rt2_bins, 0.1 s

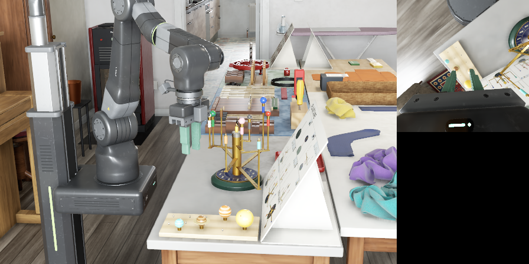R 370 -389 990, 0 1 -100, 50 87 1, 32. Camera 566 -1750 1435, -12 95 -28, 99 12 -2

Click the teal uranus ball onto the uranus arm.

0 123 115 116 128 128 128 182
